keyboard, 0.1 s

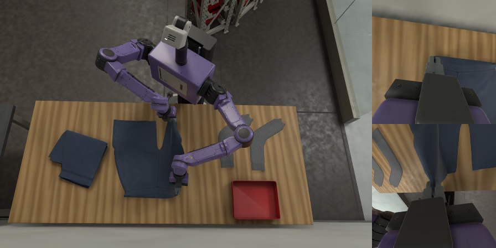R -26 1266 467, 30 95 -3, -95 31 11, 10. L 6 1354 86, -5 81 -58, -100 0 8, 3. Base. Camera 2274, 3 94 33, 100 -4 0

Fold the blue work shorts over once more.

R> a5 r4 w2 x4 L> a7 r5 s1 x3
